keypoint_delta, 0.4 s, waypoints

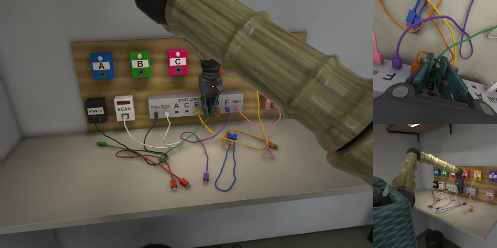R 79 427 984, -2 99 14, -99 0 -13, 16. Base. Camera 527, -1 44 90, 100 3 0

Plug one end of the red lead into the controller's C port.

R500501501517500502481500497 B500500500
